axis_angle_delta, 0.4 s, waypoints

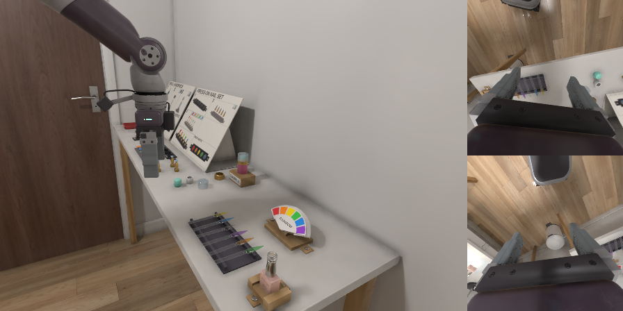R 335 -100 1084, 0 0 -100, 0 100 0, 94. L 472 306 1016, 0 0 -100, 0 100 0, 94. Base. Camera 566 -254 1231, 14 93 -33, 99 -13 4

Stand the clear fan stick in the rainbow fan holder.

right position: -0.2 -0.1 0.1
left position: -0.2 -0.1 0.1
base: 0.7 0.5 0.7
